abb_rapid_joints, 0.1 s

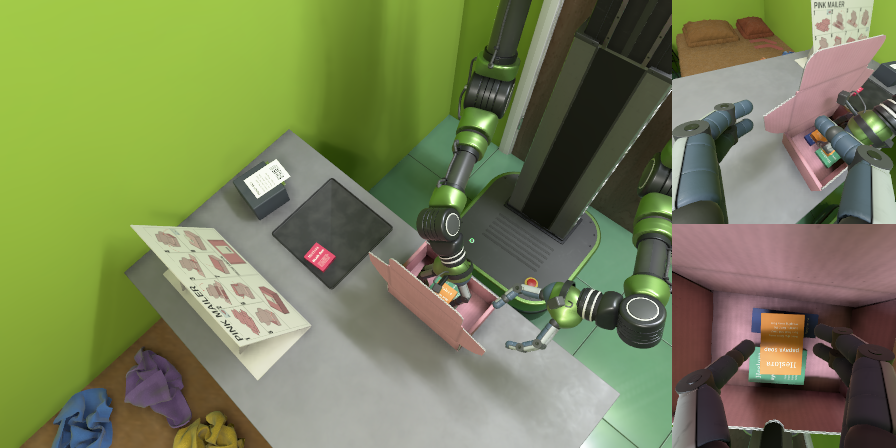R joints -19 14 75 36 -69 84, 588 -1 64, 34 -1 -94, 17 -98 7, 65, tips 0 -41 145, 12 41 147, -12 40 146. L joints 16 5 99 71 -99 31, 602 168 252, 72 -51 -47, -57 -82 0, 68, tips 0 44 145, 12 -42 147, -12 -42 147. Torso joints 758. Base. Camera 948 182 1304, -24 -37 -90, -68 72 -12
T_ROB_R: MoveAbsJ [-18.9,13.7,75.3,35.6,-68.8,84.2], vmax, fine, tool0;
T_ROB_R: g_MoveTo 64.7;
T_ROB_R: Set_thumb [0.0,-41.4,144.9];
T_ROB_R: Set_index [11.5,41.0,146.8];
T_ROB_R: Set_middle [-11.5,39.9,146.4];
T_ROB_L: MoveAbsJ [16.5,5.4,98.9,70.7,-99.4,30.5], vmax, fine, tool0;
T_ROB_L: g_MoveTo 68.4;
T_ROB_L: Set_thumb [0.0,43.5,145.3];
T_ROB_L: Set_index [11.5,-41.9,146.8];
T_ROB_L: Set_middle [-11.5,-42.1,146.8];
Set_torso [757.6];
Set_base [0.0,0.0,0.0];

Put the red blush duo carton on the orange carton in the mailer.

T_ROB_R: MoveAbsJ [-14.9,9.5,88.0,35.2,-77.8,86.5], vmax, fine, tool0;
T_ROB_R: g_MoveTo 68.3;
T_ROB_R: Set_thumb [0.0,-43.3,145.9];
T_ROB_R: Set_index [11.5,42.3,146.8];
T_ROB_R: Set_middle [-11.5,42.5,146.5];
T_ROB_L: MoveAbsJ [16.4,5.4,99.0,70.7,-99.4,30.6], vmax, fine, tool0;
T_ROB_L: Set_thumb [0.0,43.8,145.3];
T_ROB_L: Set_index [11.5,-41.5,146.8];
T_ROB_L: Set_middle [-11.5,-41.7,146.8];
Set_base [-0.1,0.0,0.0];
